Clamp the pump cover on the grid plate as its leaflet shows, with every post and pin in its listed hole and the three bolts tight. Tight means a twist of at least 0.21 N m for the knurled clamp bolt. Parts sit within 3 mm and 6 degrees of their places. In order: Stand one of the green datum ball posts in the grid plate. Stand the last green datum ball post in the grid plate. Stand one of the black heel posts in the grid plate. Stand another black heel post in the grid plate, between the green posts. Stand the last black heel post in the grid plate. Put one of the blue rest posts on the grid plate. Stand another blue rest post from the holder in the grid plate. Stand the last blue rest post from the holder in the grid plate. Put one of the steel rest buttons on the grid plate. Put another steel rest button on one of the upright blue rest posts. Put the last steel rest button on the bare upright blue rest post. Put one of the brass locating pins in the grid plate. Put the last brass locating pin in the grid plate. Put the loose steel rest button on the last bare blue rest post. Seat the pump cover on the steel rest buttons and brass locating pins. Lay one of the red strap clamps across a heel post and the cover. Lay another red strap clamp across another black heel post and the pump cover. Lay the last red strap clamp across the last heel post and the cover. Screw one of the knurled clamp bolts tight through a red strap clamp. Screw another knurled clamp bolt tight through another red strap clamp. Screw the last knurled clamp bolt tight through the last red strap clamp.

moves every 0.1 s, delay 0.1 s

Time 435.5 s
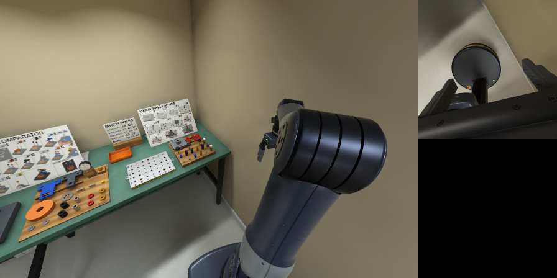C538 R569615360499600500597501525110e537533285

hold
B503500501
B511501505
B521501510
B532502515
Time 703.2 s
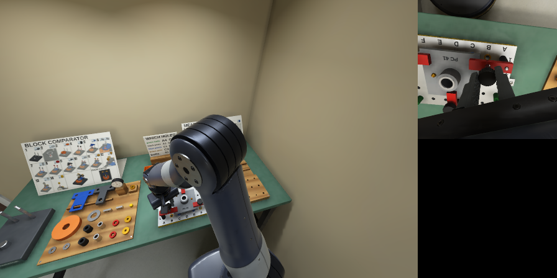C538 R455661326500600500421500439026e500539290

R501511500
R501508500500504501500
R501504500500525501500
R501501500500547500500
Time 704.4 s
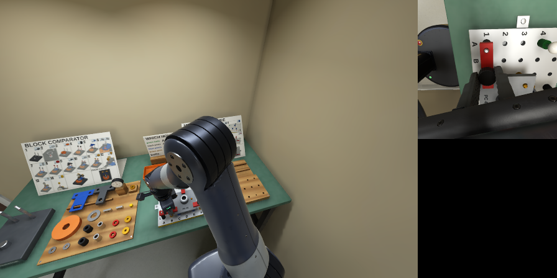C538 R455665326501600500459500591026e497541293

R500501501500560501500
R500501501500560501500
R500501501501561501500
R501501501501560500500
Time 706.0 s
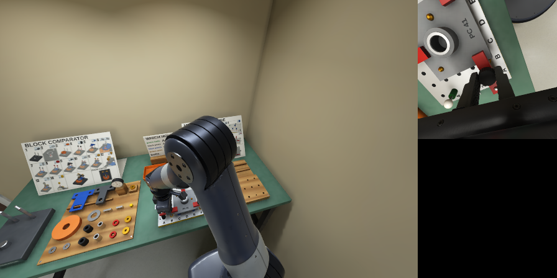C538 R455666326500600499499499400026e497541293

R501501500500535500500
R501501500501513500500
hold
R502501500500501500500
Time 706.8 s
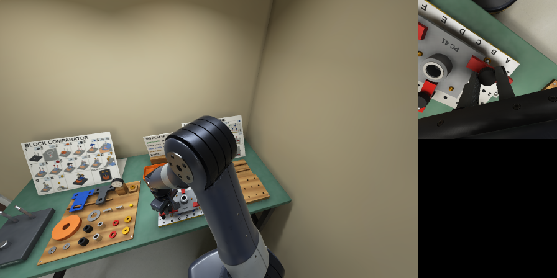C538 R455666326500600500457500410026e497541293

hold
hold
R501499500500496500500
R501498500500475500500
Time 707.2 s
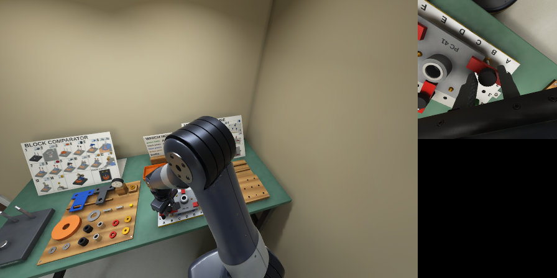C538 R455666326500600500458500409035e497541293

R501497500500453500500
R502497500500442500500
R502499500500440500500
R501500500500441500500
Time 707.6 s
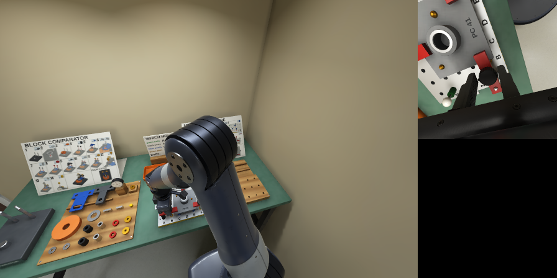C538 R455665326500600500525500403035e497541293

R501500500500440500500
R501499500500440500500
R501499500500440500500
R501500500500441500500
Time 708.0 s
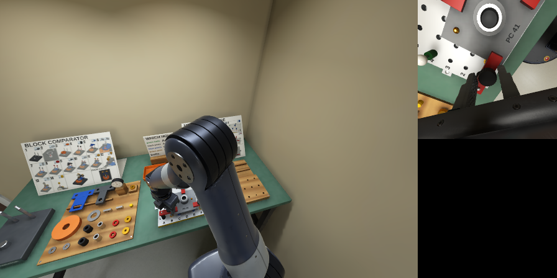C538 R455665326500600500591500460035e497541293

R501500500500441500500
R501500500500440499500
R501499500500440499500
R501499500500440500500
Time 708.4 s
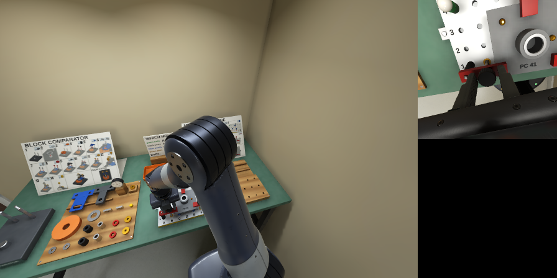C538 R455665326501600500589500546035e497541293

R501499500500441500500
R501500500500440500500
R501500500500440500500
R501500500500441500500
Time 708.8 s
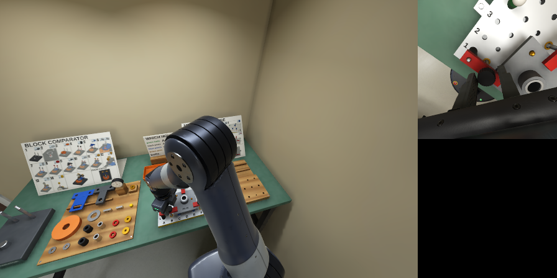C538 R455665326500600500520500598035e497541293

R501499500500441500500
R500499500500441500500
R501499499500441500500
R501500499500440499500
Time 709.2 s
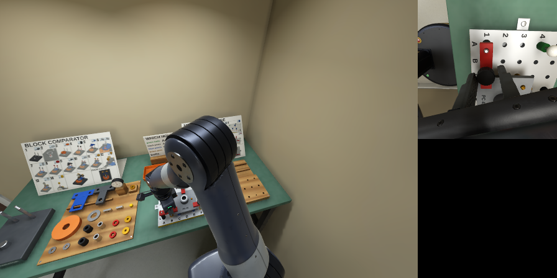C538 R455665326500600500436500577035e497541293

R501500500500441500500
R500500500500440500500
R501499499500440500500
R501499499500440500500
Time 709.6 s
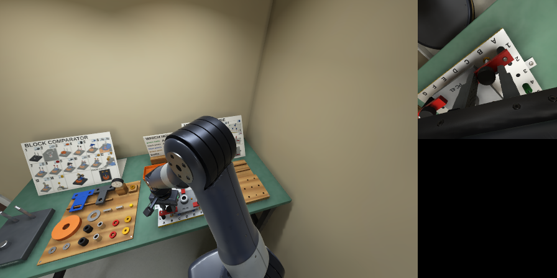C538 R455666326501600500400501498035e497541293

R501499500500445500465
R501499500500466500500
hold
hold
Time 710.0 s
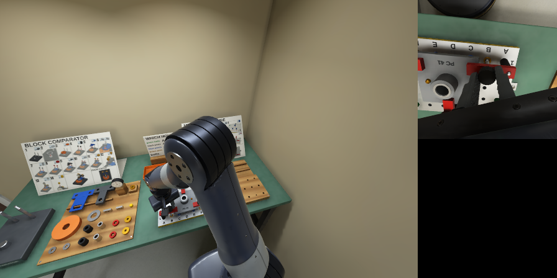C538 R455665326501600500421500439027e497541293

R501500500500504500500
R501500500500525500500
R501500500500547501500
R501500500500557501500
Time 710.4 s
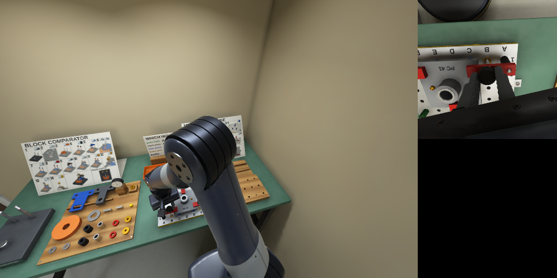C538 R455665326501600500408500460027e497541293

R501500500500560500500
R501500500500559500500
R500500500501560501500
R500500500501560500500
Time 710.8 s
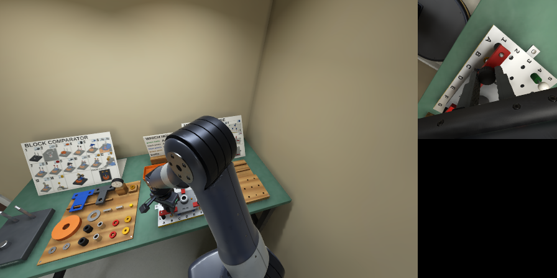C538 R455665326501600499411501546027e497541293

R500500500500560501500
R500500501500559501500
R500500501500559501500
R500500501501560501500
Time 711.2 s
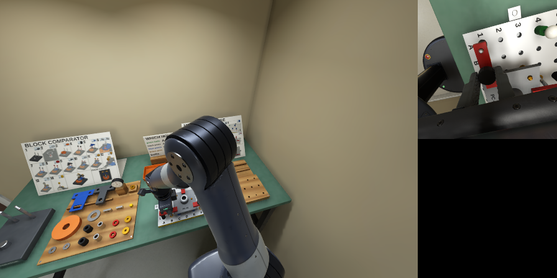C538 R455665326501600499481501598027e497541293

R500500501501560500500
R500500501501560500500
R500500502501559501500
R500500502501560501500
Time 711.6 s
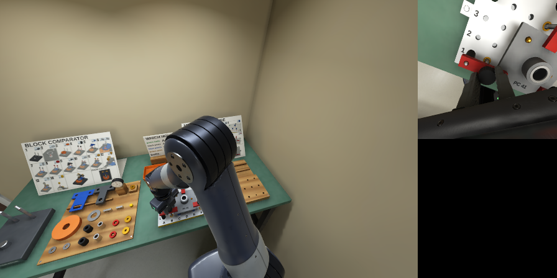C538 R455665326501600499565500576027e497541293

R501500502501559500500
R501500502501559500500
R501500502501560500500
R501500502501560500500
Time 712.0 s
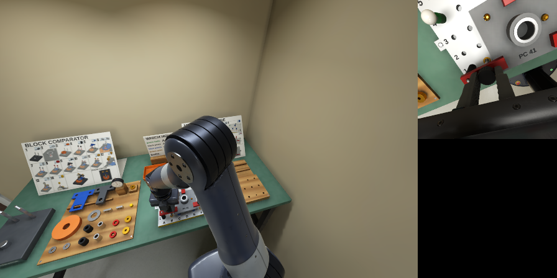C538 R455666326500600499600500497027e497541293

R502500502501559500500
R502500502501559500500
R502500501501560500500
R502500501501560500500
